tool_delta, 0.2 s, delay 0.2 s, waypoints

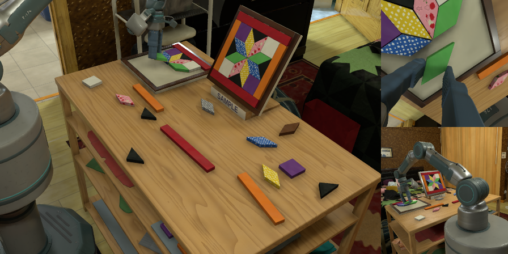R -137 774 1471, -8 97 -24, -26 -25 -93, 38. Base. Camera 840, 1 61 79, 100 -2 0

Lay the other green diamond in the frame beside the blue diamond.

R486471503501502493496 B500501500
